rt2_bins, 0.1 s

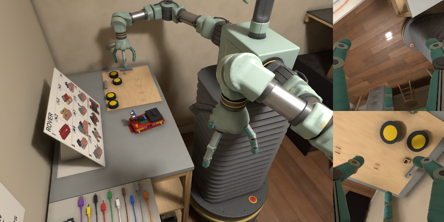R 496 -514 120, 1 5 -100, -11 -99 -5, 101, tips 0 -59 147, 51 30 147, -51 29 147. L 332 368 313, 0 0 -100, 0 -100 0, 142, tips 0 82 147, 71 -41 147, -71 -41 147. Base. Camera 596 734 825, -20 -72 -67, -96 29 -2

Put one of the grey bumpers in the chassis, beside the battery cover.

0 127 119 117 129 129 128 73 128 128 128 128 128 128 128 128 128 128 128 128 128 128 128 0 128 128 128 128 128 128 128 128 128 128 128 128
